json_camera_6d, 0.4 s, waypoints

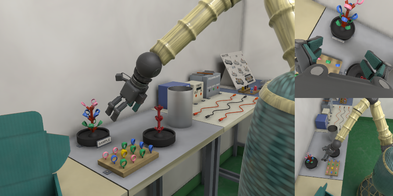R -99 54 947, -45 71 55, 58 -23 78, 112. Camera 1261, -2 -97 -26
{"arm": {"position": [-0.099, 0.054, 0.947], "rotation": [-0.680, -0.668, 0.303, 0.579, -0.234, 0.781], "gripper": 0.112}}

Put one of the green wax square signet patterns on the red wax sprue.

{"arm": {"position": [-0.091, 0.046, 0.885], "rotation": [-0.678, -0.660, 0.323, 0.580, -0.211, 0.786], "gripper": 0.112}}
